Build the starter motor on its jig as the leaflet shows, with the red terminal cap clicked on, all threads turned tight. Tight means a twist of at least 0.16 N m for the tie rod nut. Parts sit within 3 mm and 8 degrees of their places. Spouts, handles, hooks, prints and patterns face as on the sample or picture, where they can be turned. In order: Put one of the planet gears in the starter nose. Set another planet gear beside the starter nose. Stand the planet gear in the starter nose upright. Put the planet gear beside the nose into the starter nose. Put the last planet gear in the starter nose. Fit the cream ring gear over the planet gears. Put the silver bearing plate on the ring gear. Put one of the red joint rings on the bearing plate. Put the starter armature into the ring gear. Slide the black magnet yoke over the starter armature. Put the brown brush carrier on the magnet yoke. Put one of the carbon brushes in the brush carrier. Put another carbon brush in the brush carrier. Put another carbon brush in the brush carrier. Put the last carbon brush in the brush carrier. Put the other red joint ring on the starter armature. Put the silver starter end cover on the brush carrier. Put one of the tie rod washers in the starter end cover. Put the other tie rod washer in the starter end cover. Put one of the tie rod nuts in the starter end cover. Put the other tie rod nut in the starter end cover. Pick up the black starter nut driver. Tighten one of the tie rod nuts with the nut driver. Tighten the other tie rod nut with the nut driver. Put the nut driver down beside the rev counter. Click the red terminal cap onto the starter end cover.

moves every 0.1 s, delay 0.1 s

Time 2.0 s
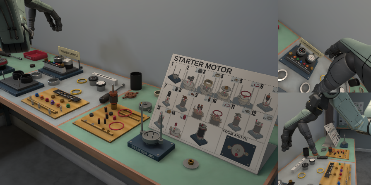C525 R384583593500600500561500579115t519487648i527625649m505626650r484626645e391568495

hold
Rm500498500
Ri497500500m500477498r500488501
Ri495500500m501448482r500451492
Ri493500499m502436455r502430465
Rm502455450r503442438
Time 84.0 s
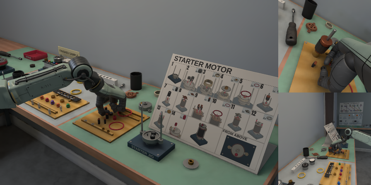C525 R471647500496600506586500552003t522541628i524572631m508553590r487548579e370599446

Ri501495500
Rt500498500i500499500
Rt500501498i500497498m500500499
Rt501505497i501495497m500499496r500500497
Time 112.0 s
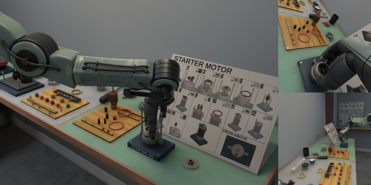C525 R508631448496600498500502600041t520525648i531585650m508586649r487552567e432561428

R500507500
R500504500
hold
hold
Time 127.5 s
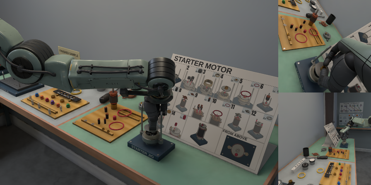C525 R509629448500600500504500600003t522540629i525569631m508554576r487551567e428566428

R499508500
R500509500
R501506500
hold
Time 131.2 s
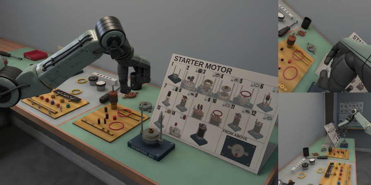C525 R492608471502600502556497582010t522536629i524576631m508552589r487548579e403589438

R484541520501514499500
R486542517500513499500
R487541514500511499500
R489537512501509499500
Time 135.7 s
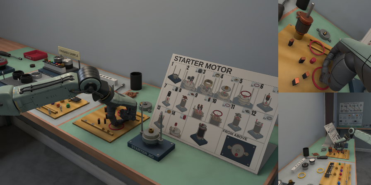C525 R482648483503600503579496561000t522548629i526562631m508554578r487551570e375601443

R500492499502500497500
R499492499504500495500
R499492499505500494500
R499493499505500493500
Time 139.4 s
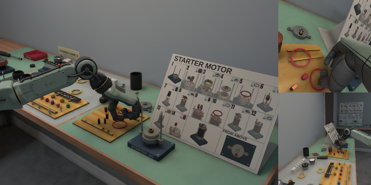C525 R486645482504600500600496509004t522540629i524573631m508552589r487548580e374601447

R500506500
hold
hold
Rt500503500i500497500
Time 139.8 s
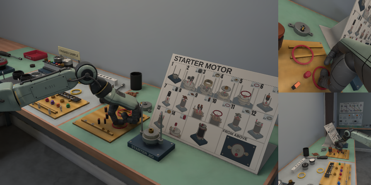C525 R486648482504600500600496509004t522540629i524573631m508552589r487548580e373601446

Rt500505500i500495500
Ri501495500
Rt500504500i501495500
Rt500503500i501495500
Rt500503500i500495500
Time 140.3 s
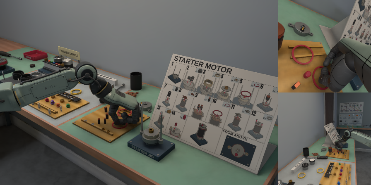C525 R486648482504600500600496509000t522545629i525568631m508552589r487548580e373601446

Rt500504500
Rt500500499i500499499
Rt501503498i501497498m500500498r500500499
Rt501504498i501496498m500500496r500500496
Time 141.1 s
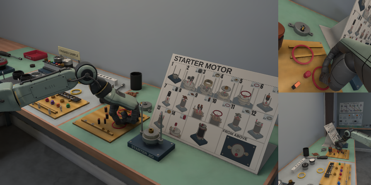C525 R486648482504600500600496509000t522549628i525562630m508552584r487548574e373601446

Rm500500496r500500497
R500499500m500500496r500501497
R500496500501500499500m500501497
R500494500501500497500r500501498
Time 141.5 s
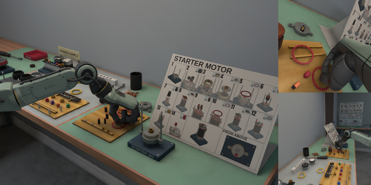C525 R486648482505600500599495509000t522548629i525562630m508553579r487549571e373601446

R499496500500500497500r500502499
R499497500500500497500r500502499
R499498500500500496500
R499499500500500496500
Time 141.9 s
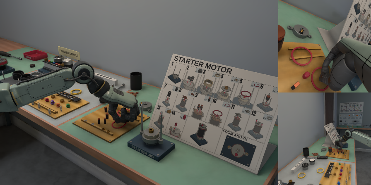C525 R486646482509600501599491509000t522548629i525562630m508553578r487551569e371602446

R499499500501500496500
R499498500501500496500
R499498499500500496500
R499499500500500496500
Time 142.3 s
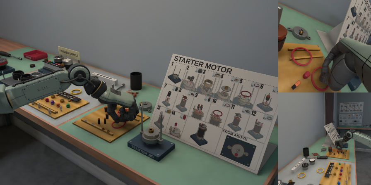C525 R486645482515599501598485509000t522548629i525562630m508553578r487551569e368603445

R499499500501500496500
R499499500500500496500
R499498500500500496500
R499498500501500496500
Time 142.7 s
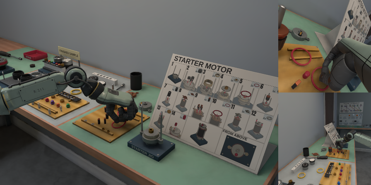C525 R486645482521598501597479509000t522548629i525562630m508553578r487551569e365603444

R499499500501500496500
R499499500500500497500
R499499500500500497500
R500499500500500496500
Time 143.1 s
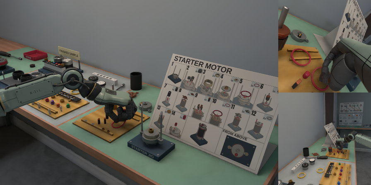C525 R486644482527596502596473509000t522548629i525562630m508553578r487551569e362604443

R499499500500500496500
R499498500500500496500
R499499500501500496500
hold
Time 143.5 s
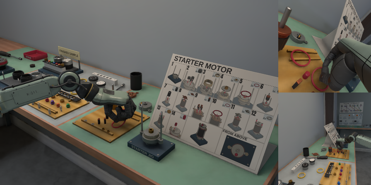C525 R486643482533594503594467508000t522548629i525562630m508553578r487551569e359604442

R500500499500500499500
hold
hold
hold
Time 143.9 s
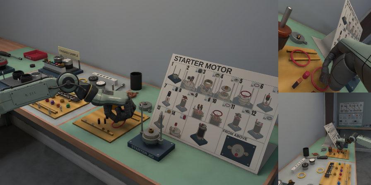C525 R486643482534594503594466509000t522548629i525562630m508553578r487551569e358604442

R498494500
R497489500
R497486500
R496486500
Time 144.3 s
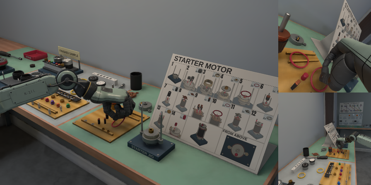C525 R485639482534594503594466508000t522548629i525562630m508553578r487551569e358604441

R496484500
R496483499
R497484499
R497487500
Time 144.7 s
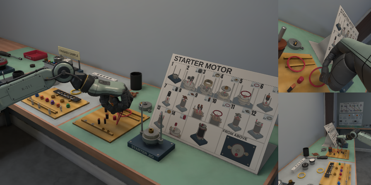C525 R483632481534594503594466508000t522548629i525562630m508553578r487551569e357604441

R499492500
hold
hold
R500500500
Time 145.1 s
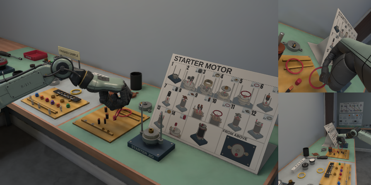C525 R483630481534594503594466509000t522548629i525562630m508553578r487551569e357604441

hold
hold
R500494500
R500486499500499500500
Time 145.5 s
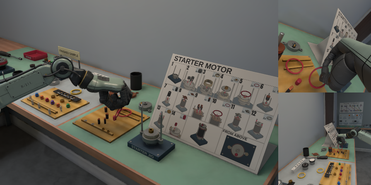C525 R483630481534594503594466508000t522548629i525562630m508553578r487551569e357604441

R504476496500495501500
R507470491500489501500
R510469487500484501500
R512471485500482502500
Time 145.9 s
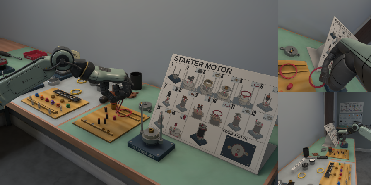C525 R485618478532594508592467523000t522548629i525562630m508553578r487551569e363604441

R513473485499482502500
R512477486499482502500
R512481486499482502500
R512484485500482502500
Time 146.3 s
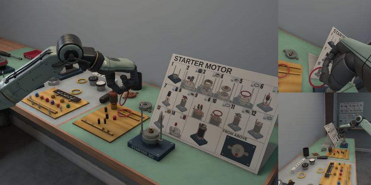C525 R490608473527595514584470544000t522548629i525562630m508553578r487551569e373602440

R512486485500482502500
R512488485499482501500
R511491486499482501500
R511494486499482502500
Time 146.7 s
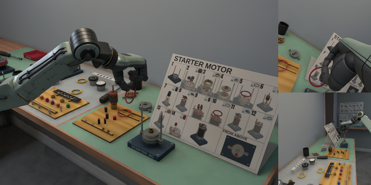C525 R495603467521596519569472566000t522548629i525562630m508553578r487551569e387597436

R512498485499482502500
R512501485499482501500
R512503485498482501500
R512505486498482501500
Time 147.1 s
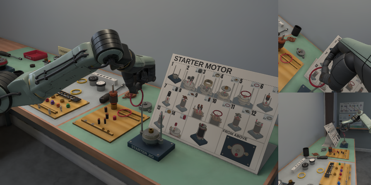C525 R499602460513597522548474584000t522548629i525562630m508553578r487551569e402589431

R511508486499482501500
R511512486498482501500
R511514486498483500500
R510515487498485500500
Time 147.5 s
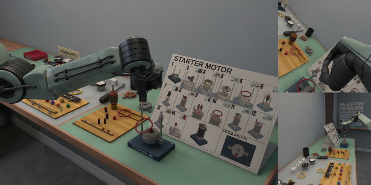C525 R504606454506597523523477594000t522548629i525562631m508553578r487551569e415579426

R509516489498486500500
R508516491498488500500
R506515492499490500500
R505515493499491500500
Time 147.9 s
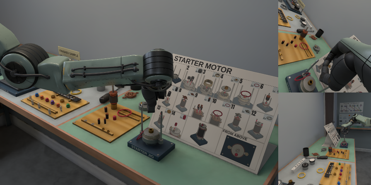C525 R508614449501598522504478598000t522548629i525562631m508553578r487551569e426567423

R503516495499494500500t500502499i500498499
R501515498t500501499m500500502r500499502
R500509499m500499503
Ri501499499r500499503
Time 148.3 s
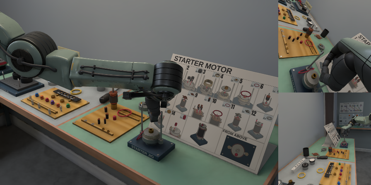C525 R509620448499598521497479598000t522548629i525563631m508553579r487551570e432559422

R500499500m500500502
hold
R500497500m500500501
R500490500t501498500i500503500m500500503r500499502
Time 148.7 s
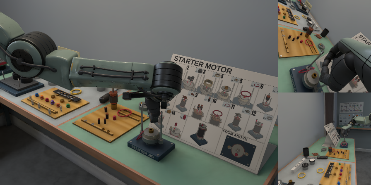C525 R509620448499598521497479598000t522548629i526563630m508553582r487550573e432559422

R500484500500502501500t500494500i499508500m500499506r500499505
R499483500500508502500t500492500i499510500m500500507r500499506
R497485500500514504500i498507500r500499505
R496490499500516505500
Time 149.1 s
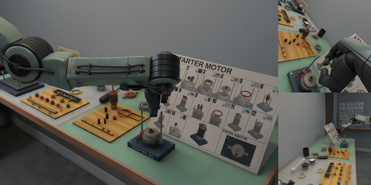C525 R508613448499598521509480598003t522540629i525573630m508552589r487548579e427565422

R496494499500517504500t501500500i499500500
R497496500501517504500
R497497500501517505500t500501500
R497497499501517505500
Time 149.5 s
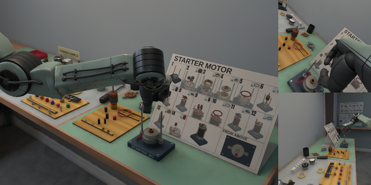C525 R507610447497598522535481592004t523540629i524573630m508553589r487548580e420574423

R496497499502516504500
R497497499502516503500
R497498499502517504500
R497499499503517504500
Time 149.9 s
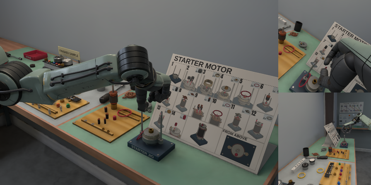C525 R506609447497597525558481579004t522540628i524573630m508553589r487548580e412581424

R496500500503517503500
R496501499503517503500
R496502499503517504500
R496502499503516503500
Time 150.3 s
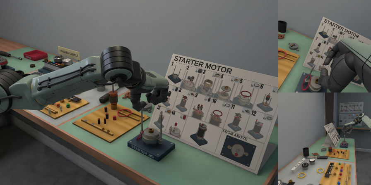C525 R504609447499595530578482560004t522540628i524573630m508553589r487548580e404587425

R496502499503516503500
R496502499503517503500
R496503500504517502500
R496503500504517501500
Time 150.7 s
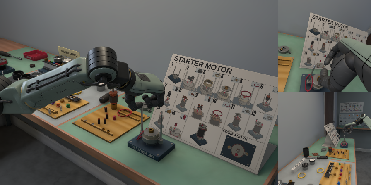C525 R503610446504594535591483537004t522540628i524573630m508553589r487548580e396592428

R496504499504517501500
R496505499504517502500
R496506499504517501500
R496507499504517501500
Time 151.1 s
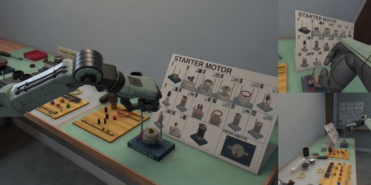C525 R501612446510592538598483514004t522540628i524573630m508553589r487548580e389596430

R495508500504516501500
R495508500504516500500
R495508499504517500500
R496508500504517500500
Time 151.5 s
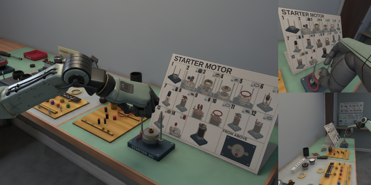C525 R500615446519589541598484488003t522540628i524573630m508553589r487548580e380600433

R496509500504517499500
R495510500504517499500
R495509500504517498500
R495510500504517498500
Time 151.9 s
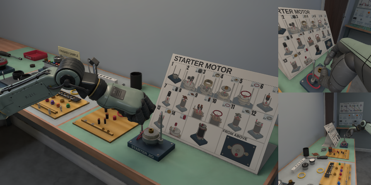C525 R498619446531586540591485462003t522540628i524573630m508553589r487548580e371602436

R495512500504518498500
R495513501504518498500
R496514501504517498500
R496515501504517497500
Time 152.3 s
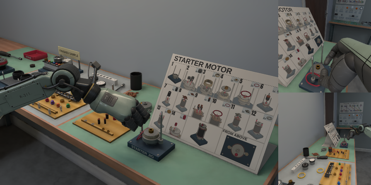C525 R496624446544583535577486438003t522540628i524573630m508553589r487548580e363604438

R495514501504517497500
R495514501503517497500
R496513501503517497500
R496513501503516497500
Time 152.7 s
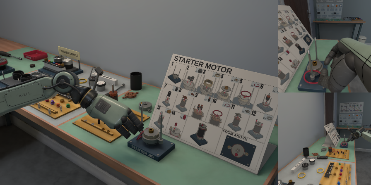C525 R495631446557578526555486418003t522540628i524573630m508553589r487548580e359604439

R496512501502514497500
R498509501501511498500
R499505500501507499500
hold
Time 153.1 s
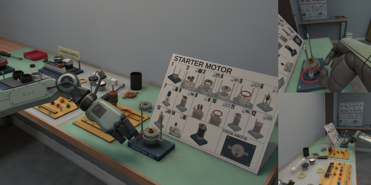C525 R494634446563576517541487410003t522540628i524573630m508553589r487548580e359604440

R500500500500501500500
R500500500
hold
hold
R503504501
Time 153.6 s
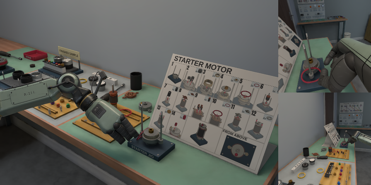C525 R494635446563576517540487409003t522540628i524573630m508553589r487548580e360604441

R507509501
R508510501
R506508501
R505506501
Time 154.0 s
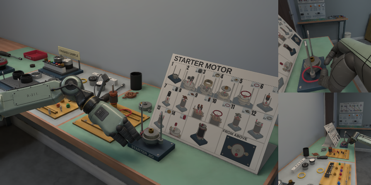C525 R497638446563576517540487409003t522540628i524573630m508553589r487548580e362604441

R504505501
R503503501
hold
hold
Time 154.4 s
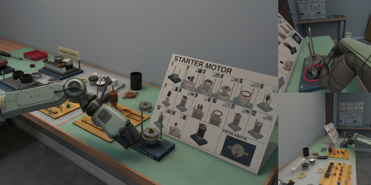C525 R498640446563576517540487409003t522540628i524573630m508553589r487548580e364603442

hold
hold
hold
R499500500
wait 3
Rt500503500i500497500
Rt500504500i501495500
Rt500504500
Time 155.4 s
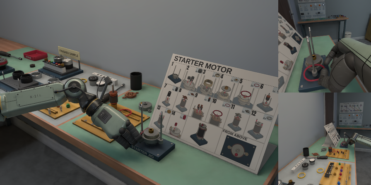C525 R498640446563576517540487409003t522541628i524572631m508553589r487548580e363603442

Rt500503500i501495500
Rt500503500i500495500
Rt500503500i500495500
Rt500504500
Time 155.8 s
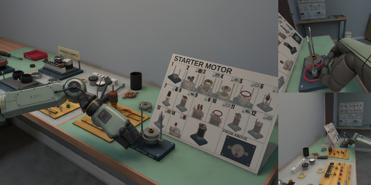C525 R498640446563576517540487409000t522545629i525566631m508553589r487548580e363603442

Rt500504500i501496499
Rt500504500i501495499
Rt500505500
Rt500501499i500498499
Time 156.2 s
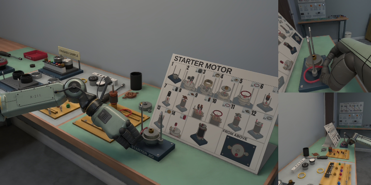C525 R498640446563576517540487409000t522548630i525563632m508553589r487548580e363603442

Rt501505497i501496497m500500498r500501498
Rt501506496i501495496m500499496r500500496
Rt501506497
Rm500500496r500500496
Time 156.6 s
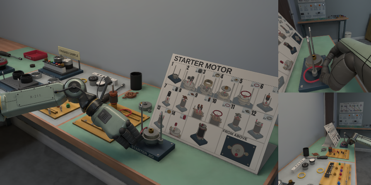C525 R498640446563576517540487409000t522548630i525563631m508553587r487549578e363603442

Rm500500496r500500497
Rm500500496r500500497
Rm500500496r500500497
Rm500500497r500501497
